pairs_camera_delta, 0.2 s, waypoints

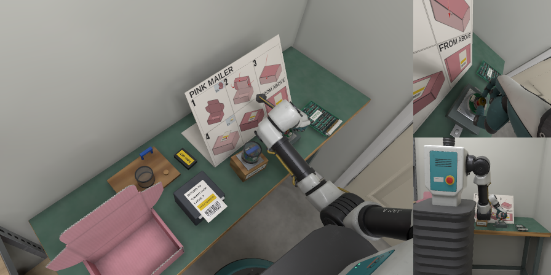R 285 -26 1032, -2 55 84, 72 -57 39, 12, tips 18 28 106, 18 64 108, 7 45 63, -10 42 56, -22 42 51. Base. Camera 1738, 1 -54 -84

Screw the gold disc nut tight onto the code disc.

position x=+1 y=-1 z=+0 rotation rx=+0.9 ry=-16.9 rz=-26.0 grip=+1 thumb thumb_x=-1 thumb_y=+0 thumb_z=+0 index index_x=-1 index_y=+2 index_z=+0 middle middle_x=+0 middle_y=-1 middle_z=+6 ring ring_x=+0 ring_y=+0 ring_z=+4 little little_x=+0 little_y=-1 little_z=+4 | base forward=+0 left=+0 turn_left=+0.0
